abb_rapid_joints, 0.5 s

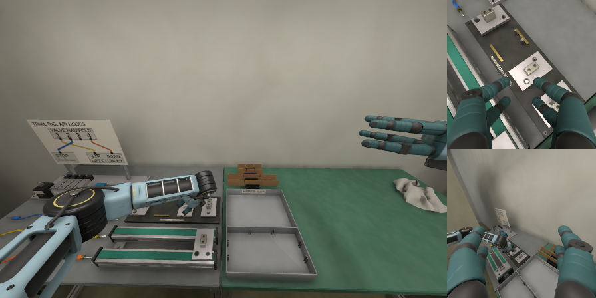R joints 32 46 25 111 -72 80 -102, 467 -291 1386, 57 82 -7, 80 -57 -18, 112, tips 19 -66 131, 19 66 131, -19 66 131, -19 -66 131. L joints 80 27 -96 84 -127 92 27, 571 190 977, 30 43 -85, 83 -55 1, 36, tips 19 26 131, 19 -26 131, -19 -26 131, -19 26 131. Torso joints 790. Base. Camera 144 5 1514, 86 7 -51, 8 -100 0
T_ROB_R: MoveAbsJ [31.7,46.4,25.0,110.8,-72.2,79.8,-101.8], vmax, fine, tool0;
T_ROB_R: g_MoveTo 111.7;
T_ROB_R: Set_thumb [18.6,-65.9,131.2];
T_ROB_R: Set_index [18.6,65.7,131.2];
T_ROB_R: Set_middle [-18.6,65.7,131.2];
T_ROB_R: Set_ring [-18.6,-65.7,131.2];
T_ROB_L: MoveAbsJ [79.9,26.8,-96.0,83.8,-126.7,92.1,27.2], vmax, fine, tool0;
T_ROB_L: g_MoveTo 35.8;
T_ROB_L: Set_thumb [18.5,26.2,130.7];
T_ROB_L: Set_index [18.6,-25.7,131.3];
T_ROB_L: Set_middle [-18.6,-26.4,131.3];
T_ROB_L: Set_ring [-18.6,26.4,130.7];
Set_torso [789.7];
Set_base [0.0,0.0,0.0];

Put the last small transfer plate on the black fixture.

T_ROB_R: MoveAbsJ [31.3,46.2,25.2,111.0,-72.3,79.8,-102.0], vmax, fine, tool0;
T_ROB_L: MoveAbsJ [79.4,12.1,-92.6,63.1,-111.4,108.8,62.0], vmax, fine, tool0;
T_ROB_L: Set_thumb [18.5,25.4,130.8];
T_ROB_L: Set_index [18.6,-25.5,131.1];
T_ROB_L: Set_middle [-18.6,-26.9,131.2];
T_ROB_L: Set_ring [-18.6,27.0,130.7];
Set_torso [791.6];
Set_base [-0.1,0.1,0.0];
